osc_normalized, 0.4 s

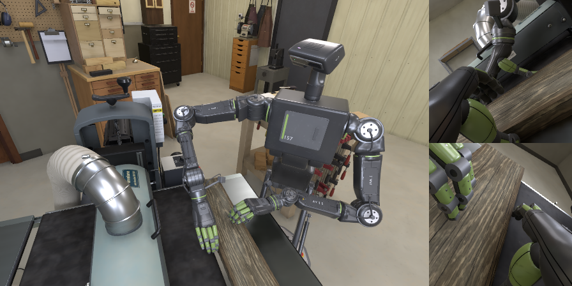R 467 -227 17, -5 7 -100, 73 69 2, 96, tips 11 -36 107, 17 129 107, 4 130 108, -12 131 105, -31 125 84. L 382 -147 47, 47 -49 -73, -51 52 -68, 67, tips 15 -2 124, 21 -83 126, 4 -84 125, -12 -84 121, -27 -83 111. Camera 998 4 769, -79 -34 -52, -42 91 5

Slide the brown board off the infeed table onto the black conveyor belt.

[0.124, -0.126, 0.023, 0.000, 0.000, 0.000, -1.00, 0.023, -0.003, -0.008, 0.022, 0.001, -0.004, 0.000, 0.000, 0.000, 0.000, 0.000, 0.000, 0.000, 0.000, 0.000, 0.124, -0.127, -0.001, 0.000, 0.000, 0.000, -0.04, 0.004, -0.045, -0.006, 0.000, 0.000, 0.000, 0.000, 0.000, 0.000, 0.000, 0.000, 0.000, 0.000, 0.000, 0.000]
